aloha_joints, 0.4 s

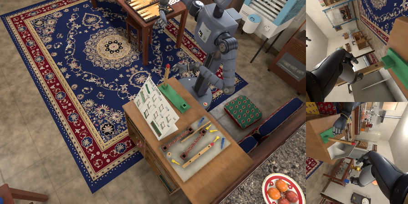R joints 104 88 -91 136 113 -37 -83, 438 -200 430, 79 21 -57, -26 97 0, 30, tips 15 16 124, 15 78 125, 6 43 74, -10 40 66, -21 39 60. L joints 3 41 -62 131 -42 -48 -8, 401 79 161, 90 21 -37, -23 97 -1, 21, tips 15 -22 124, 15 -72 126, 7 -44 74, -10 -40 66, -22 -39 60. Torso joints 776. Base. Camera 1030 949 1499, -23 -44 -87, -91 41 4
[0.050, 0.722, -1.087, 2.293, -0.737, -0.843, -0.135, 0.22, 0.015, -0.022, 0.124, 0.015, -0.072, 0.126, 0.007, -0.044, 0.074, -0.010, -0.040, 0.066, -0.022, -0.039, 0.060, 1.807, 1.542, -1.597, 2.369, 1.977, -0.638, -1.453, 0.31, 0.015, 0.016, 0.124, 0.015, 0.078, 0.125, 0.006, 0.043, 0.074, -0.010, 0.040, 0.066, -0.021, 0.039, 0.060, 0.776, 0.000, 0.000, 0.000]

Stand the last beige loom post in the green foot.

[-0.168, 0.671, -1.006, 2.275, -1.104, -0.869, 0.201, 0.22, 0.015, -0.022, 0.124, 0.015, -0.072, 0.126, 0.007, -0.044, 0.075, -0.010, -0.040, 0.066, -0.021, -0.039, 0.059, 1.806, 1.541, -1.598, 2.369, 1.976, -0.637, -1.453, 0.32, 0.014, 0.015, 0.124, 0.015, 0.078, 0.125, 0.006, 0.043, 0.074, -0.010, 0.040, 0.067, -0.021, 0.039, 0.059, 0.776, 0.000, 0.000, 0.000]
